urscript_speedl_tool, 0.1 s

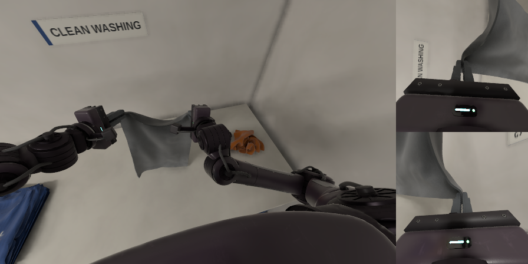R -24 399 393, -31 44 84, 7 -87 48, 3. L -253 353 346, 21 38 90, 12 90 -41, 5. Base. Head -15 52. Camera 1643, 0 79 61, 100 0 0

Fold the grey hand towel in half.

speedl(in_tool([-0.019, 0.116, -0.013, -0.08, -0.13, -0.51]), a=5) # right
rq_move(243) # right
speedl(in_tool([-0.006, 0.011, 0.008, 0.07, -0.06, 0.05]), a=5) # left
rq_move(238) # left
set_base([0.000, 0.000, 0.00])
set_head([0.00, 0.00])
